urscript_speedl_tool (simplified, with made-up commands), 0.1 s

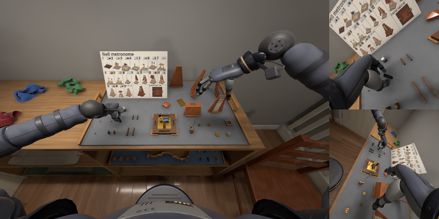R 200 324 348, 0 100 0, -97 0 25, 96, tips 15 -12 123, 21 106 124, 4 106 125, -13 107 122, -28 104 102. L -266 530 387, -1 100 0, 0 0 -100, 12, tips 15 -28 124, 15 -66 125, 6 -44 74, -10 -40 66, -22 -39 60. Base. Head 0 50. Camera 1411, 0 77 64, 100 0 0

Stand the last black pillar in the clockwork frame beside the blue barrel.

right: speedl(in_tool([0.000, 0.000, 0.000, 0.00, 0.00, 0.00]), a=5)
right: rq_move(0)
right: set_thumb([0.000, 0.000, 0.000])
right: set_index([0.000, 0.000, 0.000])
right: set_middle([0.000, 0.000, 0.000])
right: set_ring([0.000, 0.000, 0.000])
right: set_little([0.000, 0.000, 0.000])
left: speedl(in_tool([0.000, 0.000, 0.000, 0.00, 0.00, 0.00]), a=5)
left: rq_move(234)
left: set_thumb([0.003, -0.051, 0.000])
left: set_index([0.002, 0.039, 0.001])
left: set_middle([0.000, 0.000, 0.000])
left: set_ring([0.000, 0.000, 0.000])
left: set_little([0.000, 0.000, 0.000])
set_base([0.000, 0.000, 0.00])
set_head([0.00, 0.00])
